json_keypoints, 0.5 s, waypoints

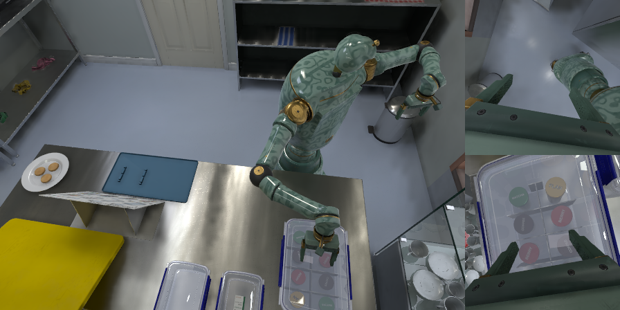R 542 -544 134, 30 -32 -90, -73 -68 0, 98. L 356 300 178, 0 -1 -100, -49 -87 1, 110. Base. Camera 596 -894 1204, -49 30 -82, 61 79 -7
{"right": {"points": [506.3, -505.8, 242.1, 585.2, -504.2, 134.3, 499.0, -584.2, 134.1]}, "left": {"points": [355.8, 300.5, 298.3, 323.6, 243.0, 178.8, 387.6, 356.2, 177.8]}, "base": [0.0, 0.0, 0.000]}

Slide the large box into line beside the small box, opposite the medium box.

{"right": {"points": [535.1, -546.0, 230.4, 617.5, -547.5, 125.1, 530.7, -627.6, 124.5]}, "left": {"points": [358.0, 298.4, 298.2, 325.2, 241.1, 178.8, 389.2, 354.3, 177.7]}, "base": [-0.1, -0.1, -0.001]}
